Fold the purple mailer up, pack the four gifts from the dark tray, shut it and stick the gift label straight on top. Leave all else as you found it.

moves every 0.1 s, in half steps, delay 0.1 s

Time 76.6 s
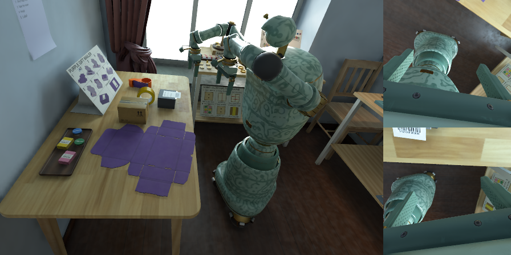C538 R519640579501600500467500595110e574578625 L553617488500600499468501595110e571557418

hold
B501501499
B503503497
B506506495
L501500498 B510509493
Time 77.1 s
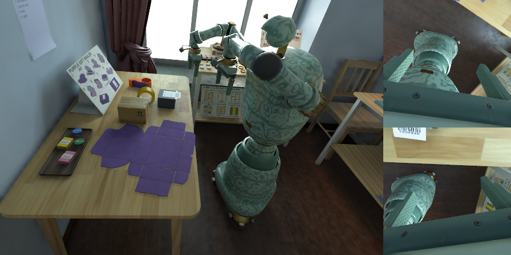C538 R519640579501600500468500595110e574578624 L553617487500600499468501595110e569557417

B513512490
B516515487
R503498499 B519517485
B521519483
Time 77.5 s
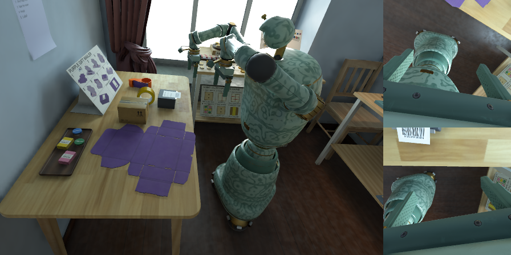C538 R517640575501600500472500596110e574578619 L548617482500600499472501596110e562557412

B523521481
B525523480
B526524479
B527525478
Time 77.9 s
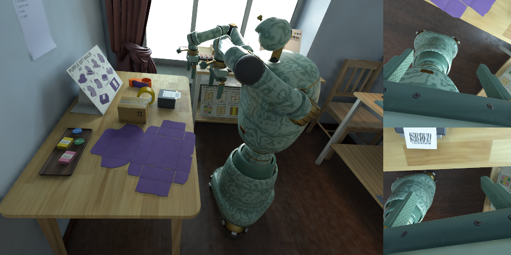C538 R514640570501600500477500597110e574578610 L539617475500600499478501597110e550557404

B528525478
B529526477
B528526477
B527525478
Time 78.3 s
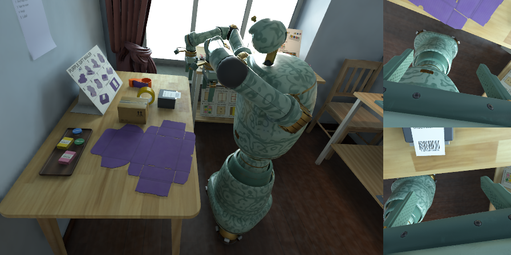C538 R511640564501600500483500599110e573578602 L531617469500600499483501599110e539557398

B527524479
B526523480
B523521482
B521519483
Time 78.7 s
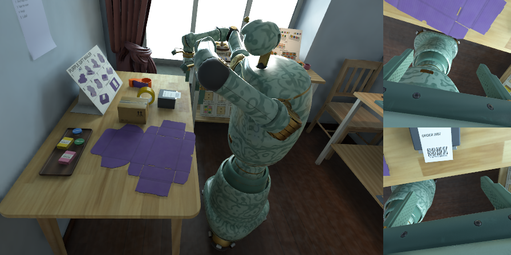C538 R507640558501600500490500599110e572578591 L520617461500600499490501600110e521557390

B519517485
B516515487
B513513489
B510510492
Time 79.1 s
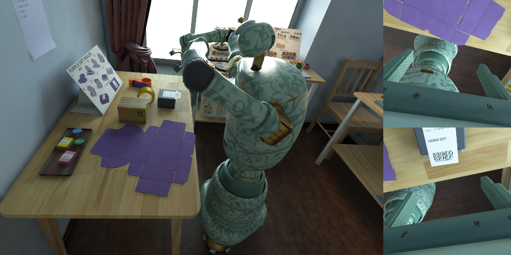C538 R505640555501600500494500600110e570578585 L514617458500600499494501600110e512557386

L502498501 B507506495
hold
hold
hold
